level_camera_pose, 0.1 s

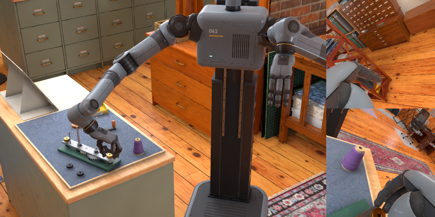R -253 1021 1606, 0 100 0, 100 0 -9, 27, tips 17 25 123, 26 69 125, 6 69 125, -13 40 66. L 352 659 1373, 1 100 0, 28 0 96, 96, tips 17 13 122, 29 -106 123, 6 -107 125, -18 -107 121. Base. Camera 1094, -1 45 89, 100 3 0
R437755652500600500600500491027t500500500i500500500m500500500r500500500 L588665593501600500528500596096t500500500i500500500m500500500r500500500 B500500500

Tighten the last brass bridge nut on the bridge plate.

Rm500501500
